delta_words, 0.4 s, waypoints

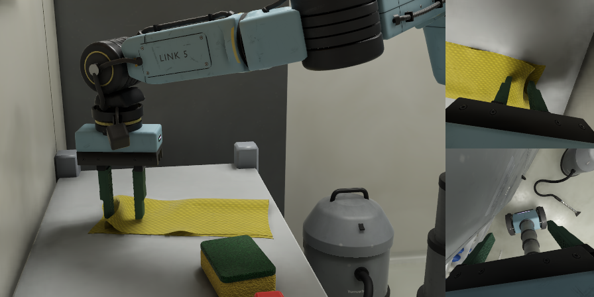R 204 181 1331, 0 100 0, 61 0 79, 110. L -144 335 795, 0 100 0, -100 0 7, 33. Camera 1314, 0 29 96, 100 1 0

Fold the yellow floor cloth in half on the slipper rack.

R right 0 L left 2 up 4 away 5 tipaway 0 open 40
